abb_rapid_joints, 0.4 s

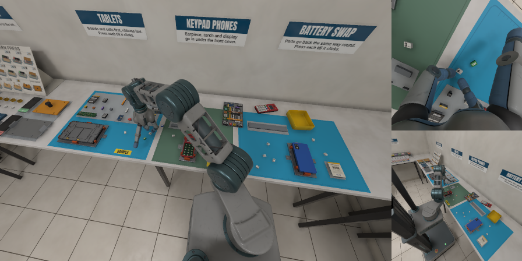R joints -29 -27 44 75 0 61 -18, 473 477 37, 0 0 -100, 28 96 0, 13, tips 0 -16 158, 124 0 138, 0 16 158, -124 0 138. Torso joints 581. Base. Camera 13 171 693, 59 6 -81, 11 -99 0
MoveAbsJ [-29.4,-26.6,44.3,74.5,0.3,61.1,-18.3], vmax, fine, tool0;
g_MoveTo 13.4;
Set_thumb [0.0,-16.2,157.6];
Set_index [124.2,0.0,137.9];
Set_middle [0.0,16.2,157.6];
Set_ring [-124.0,0.0,137.8];
Set_torso [580.6];
Set_base [0.0,0.0,0.0];

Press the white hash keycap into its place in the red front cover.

MoveAbsJ [-29.7,-27.0,45.3,75.5,0.3,59.2,-17.1], vmax, fine, tool0;
g_MoveTo 14.0;
Set_thumb [0.0,-16.1,157.6];
Set_index [124.1,0.0,137.9];
Set_middle [0.0,16.9,158.0];
Set_ring [-124.4,0.0,137.7];
